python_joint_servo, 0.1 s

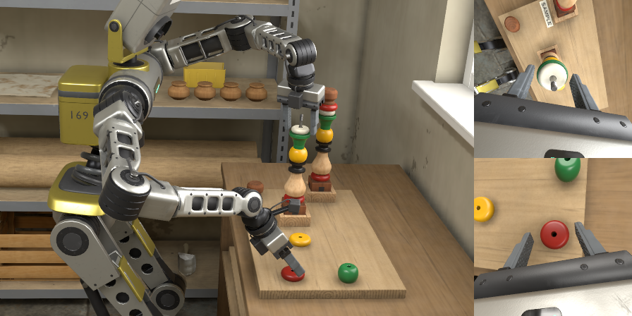R joints 35 77 -56 114 -122 41 23, 461 -314 67, 56 22 -80, 36 -93 0, 71. L joints 112 0 -99 66 -75 99 -52, 483 -13 291, 9 19 -98, 90 -44 0, 60. Torso joints 367. Base. Camera 311 -1813 921, 1 93 -37, 100 1 5
right.servo_j([0.616, 1.341, -0.984, 1.992, -2.134, 0.716, 0.394])
right.gripper.move(0.071)
left.servo_j([1.961, -0.005, -1.725, 1.155, -1.317, 1.725, -0.904])
left.gripper.move(0.060)
torso.move(0.367)
base.move(0.000, 0.000, 0.000)

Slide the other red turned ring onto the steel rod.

right.servo_j([0.617, 1.340, -0.984, 1.993, -2.135, 0.717, 0.395])
left.servo_j([1.965, 0.014, -1.724, 1.156, -1.318, 1.731, -0.922])
